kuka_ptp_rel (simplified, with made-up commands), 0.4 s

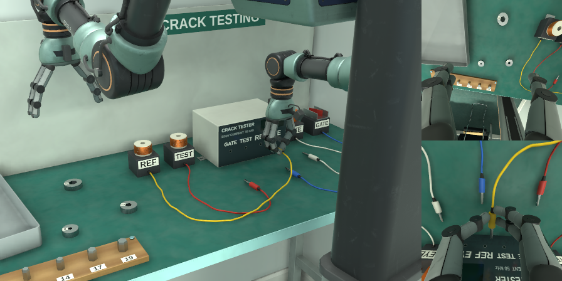R joints 3 12 81 12 -85 -90, 428 -318 74, -1 0 -100, 3 100 0, 6, tips 0 -11 142, 12 11 144, -12 13 145. L joints 31 -3 81 -3 -112 91, 568 214 279, 0 0 -100, 0 -100 0, 126, tips 0 75 145, 12 -74 147, -12 -74 147. Torso joints 930. Base. Camera -446 597 616, 73 -57 -38, -61 -79 0

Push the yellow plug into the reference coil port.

R: PTP_REL {A1 6.72, A2 0.21, A3 -11.49, A4 0.02, A5 4.25, A6 -2.83}
R: GRIP(0.0)
L: PTP_REL {A1 -0.16, A2 -0.08, A3 0.34, A4 -0.11, A5 -0.14, A6 -0.02}
